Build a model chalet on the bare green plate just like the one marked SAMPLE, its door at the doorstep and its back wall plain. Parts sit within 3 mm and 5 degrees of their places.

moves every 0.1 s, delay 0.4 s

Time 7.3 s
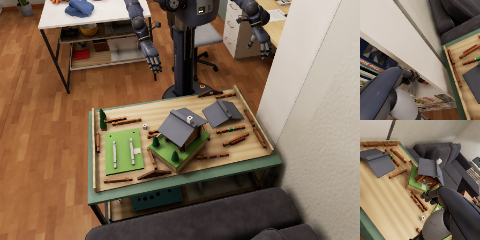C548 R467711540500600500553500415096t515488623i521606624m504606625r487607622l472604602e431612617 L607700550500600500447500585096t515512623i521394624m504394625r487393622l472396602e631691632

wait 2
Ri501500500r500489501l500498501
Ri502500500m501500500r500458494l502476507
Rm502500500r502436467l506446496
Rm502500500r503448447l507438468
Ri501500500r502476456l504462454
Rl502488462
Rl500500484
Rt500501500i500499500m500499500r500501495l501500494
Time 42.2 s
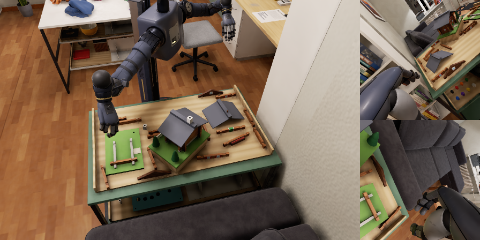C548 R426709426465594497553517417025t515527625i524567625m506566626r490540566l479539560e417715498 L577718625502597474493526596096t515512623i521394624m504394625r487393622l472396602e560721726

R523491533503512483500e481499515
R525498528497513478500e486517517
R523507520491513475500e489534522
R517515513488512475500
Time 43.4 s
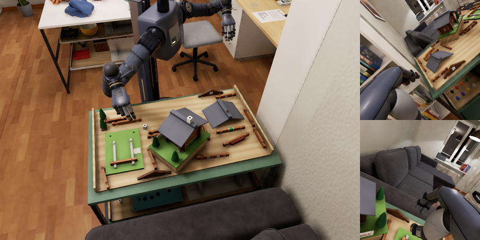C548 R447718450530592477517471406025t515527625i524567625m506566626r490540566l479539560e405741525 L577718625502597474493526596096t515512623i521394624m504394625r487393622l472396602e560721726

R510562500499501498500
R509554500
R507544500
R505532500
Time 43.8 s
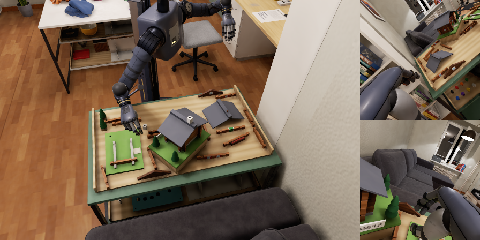C548 R452746450537588471511465407025t515527625i524567625m506566626r490540566l479539560e414760545 L577718625502597474493526596096t515512623i521394624m504394625r487393622l472396602e560721726

R504522501
R502512501
R500504500
hold
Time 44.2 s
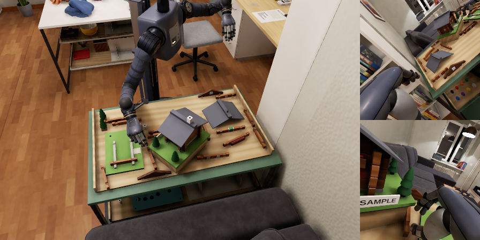C548 R456768450538588470509464407025t515527625i524567625m506566626r490540566l479539560e422767558 L577718625502597474493526596096t515512623i521394624m504394625r487393622l472396602e560721726

hold
R500503500500500499500
R500506501
R501509501
R500510500
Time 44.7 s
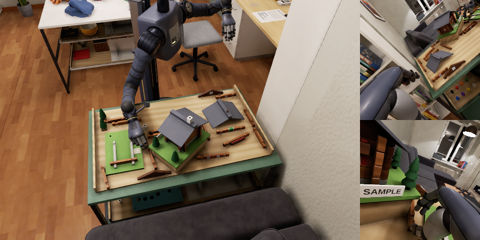C548 R457772450538588470509464407025t515527625i524567625m506566626r490540566l479539560e424768560 L577718625502597474493526596096t515512623i521394624m504394625r487393622l472396602e560721726

R500511500
R500511500
R500509500
R500506500t500505500i500496500m500495500
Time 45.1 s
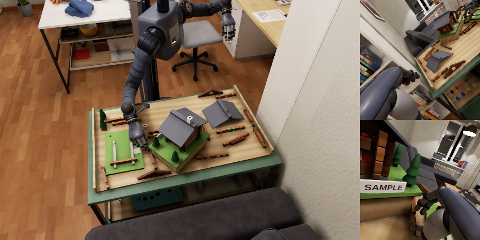C548 R457775450538587470509464407025t515527625i524567625m506566626r490540566l479539560e425769561 L577718625502597474493526596096t515512623i521394624m504394625r487393622l472396602e560721726

R500502499t500506500i500495500
R500500497i500495500m500494500
Rt500501500i500499500m500499500
R500500500t500504499i500498499m500498499r500500498l500500499
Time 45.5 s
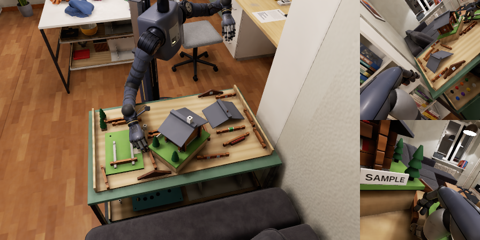C548 R457779450538587470509464407025t515527625i524567625m506566626r490540566l479539560e425769563 L577718625502597474493526596096t515512623i521394624m504394625r487393622l472396602e560721726

R498500505t500505498r500500497l500500497
R496500510t500507498i499496499m500496499
R493500516i499495499m500497499r500500497
R492500518t501504499r500500497l500500498
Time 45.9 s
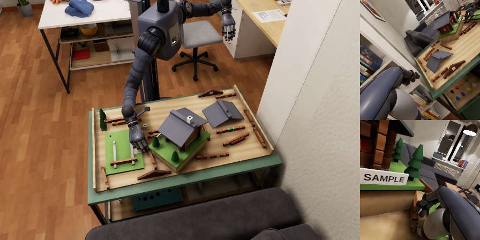C548 R457779450538587470509464407015t515532625i524563626m506561626r490540566l479539560e425769562 L577718625502596474493526596096t515512623i521394624m504394625r487393622l472396602e560721726

R492500519l501501498
R493501519t501502500r500500497l501501498
R494501517t501501500i499496499m500501500r500501498l500501498
R495501514i500497499r500501499l500500499
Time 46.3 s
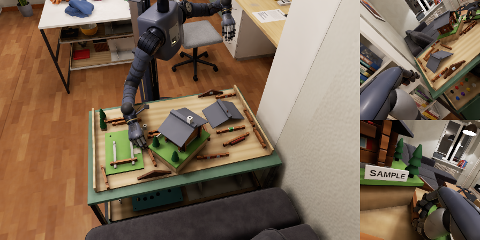C548 R455779455538587470509464407010t515535623i524563625m506558624r490540563l479539557e424769566 L577718625502597474493526596096t515512623i521394624m504394625r487393622l472396602e560721726

R496501509t500501500i500499500r500500501l500500501
R498501505t500499500i500501500
R500498502t500498500i500502500m500502500
R500494500t500496500i500503500m500503500
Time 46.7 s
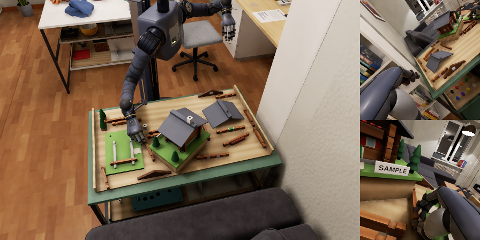C548 R452779462538587469509464407011t515535624i524563625m506558624r490541560l479541554e423767575 L577718625502597474493526596096t515512623i521394624m504394625r487393622l472396602e560721726

R500489499t500496500i500504500m500504500
R500487500t500496500i500502500m500506501r500500502l500500502
R500491500t500496500l500499503
Ri500499500m500504501r500500503
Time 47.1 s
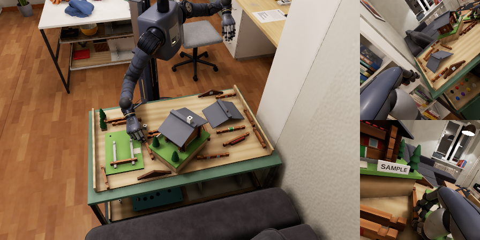C548 R452778465538587470509464407013t515534624i524565626m506559624r490541561l479540555e422767578 L577718625502597474493526596096t515512623i521394624m504394625r487393622l472396602e560721726

Rl500499503
Rr500500502
R501499500r500500502
R502492498
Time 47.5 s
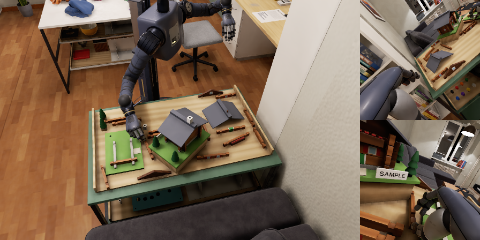C548 R451774464538587470509464407023t515529624i524568626m506565625r490541563l478540557e421766576 L577718625502596474493526596096t515512623i521394624m504394625r487393622l472396602e560721726

R502485495
R502480494
R502480495
R499485502
R497491507
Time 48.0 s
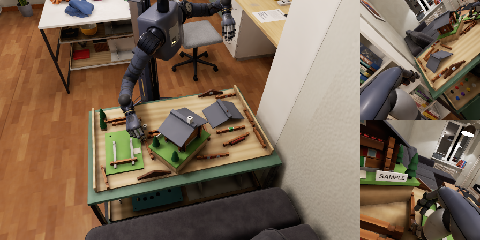C548 R452772464538587470509464407024t515528624i524567626m506566625r490540566l478539560e421766575 L577718625502596474493526596096t515512623i521394624m504394625r487393622l472396602e560721726

R497496507
hold
hold
hold
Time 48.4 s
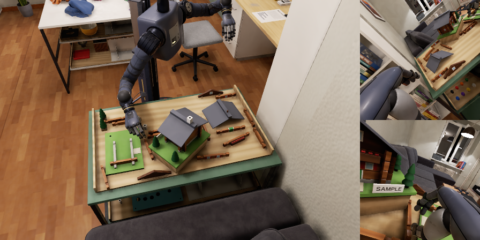C548 R452765463538587470509464407024t515528624i524567626m506566625r490540566l478539560e418765571 L577718625502597474493526596096t515512623i521394624m504394625r487393622l472396602e560721726

hold
hold
R500496500e503498500 L500496500e500496500
R500489500e503491500 L500489500e500489500
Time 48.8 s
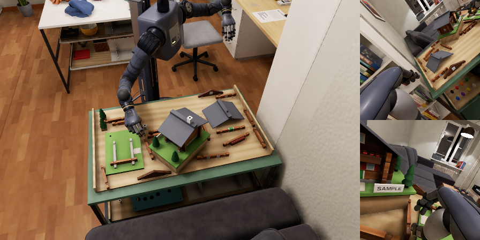C548 R451764465538587470509464407024t515528624i524567626m506566625r490540566l478539560e418765573 L577718625502597474493526596096t515512623i521394624m504394625r487393622l472396602e560721726

R500481500e501483500 L500481500e500482500
R500475500e499479498 L500475500e502478499
R500474500e498478498 L500474500e503478498
R500478500e499479500 L500478500e501479499
R500480500e500479500 L500479500e500479500
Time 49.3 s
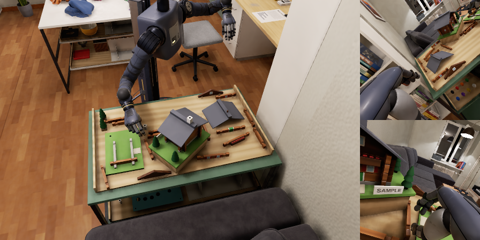C548 R452762464538587470509464407024t515528624i524567626m506566625r490540566l478539560e419763572 L577716625502597474493526596096t515512623i521394624m504394625r487393622l472396602e560719726

R500481500e501480501 L499480500e499479501
R499479500e500479500 L499479500e500479500
R499479500e500479500 L500480500e500480500
R500480500e500479501 L501480500e500480500
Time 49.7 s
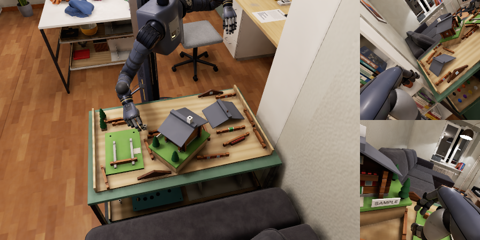C548 R452753465538587470509464407024t515528624i524567626m506566625r490540566l478539560e418754572 L577707625502597474493526596096t515512623i521394624m504394625r487393622l472396602e561709725

R500484500e502480503 L500484500e498481501
R500491500e502486503 L500491500e497487502
Re502495502 Le498495501
hold
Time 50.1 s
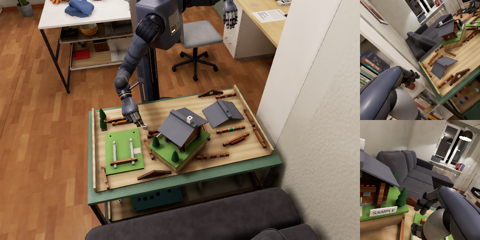C548 R451744464538587470509464407024t515528624i524567626m506566625r490540566l478539560e418745572 L576698625502597474493526596096t515512623i521394624m504394625r487393622l472396602e561700725

hold
hold
R500499499
R499500497500495502500
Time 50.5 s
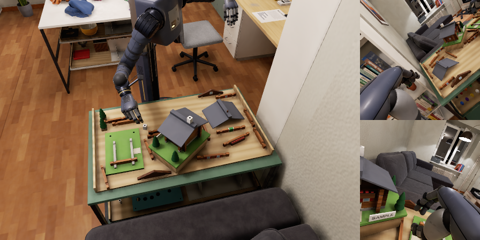C548 R451738465538587470509464407024t515528624i524567626m506566625r490540566l478539560e419739573 L576692625502597474493526596096t515512623i521394624m504394625r487393622l472396602e560695726

R498502493501489505500
R497505490500483508500
R498508488498478510500
R498511488495475511500
R499513489492473512500
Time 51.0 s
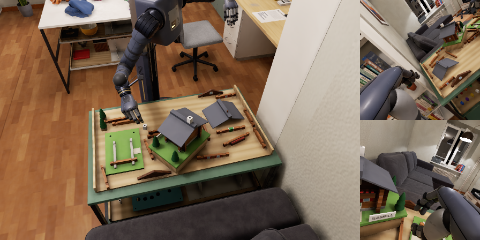C548 R452738464538588471512464408024t515528624i524567626m506566625r490540566l478539560e417738571 L577692625502596474493526596096t515512623i521394624m504394625r487393622l472396602e560695726

R500515491491472511500 L500500500
R501516493491472510500e495492477
R501517495491472511500e499494477
R503517496491472511500
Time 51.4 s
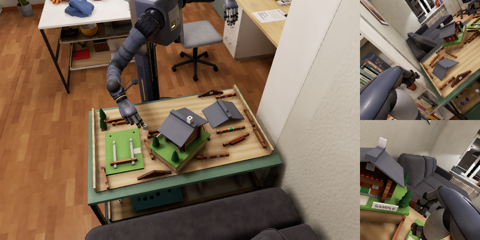C548 R450742460533592479544465417024t515528624i524567626m506566625r490540566l478539560e406730562 L576692625502596474493526596096t515512623i521394624m504394625r487393622l472396602e560695726

R504518497492472512500
R504518497492472513500
R505519498491473514500
R506520499490473514500
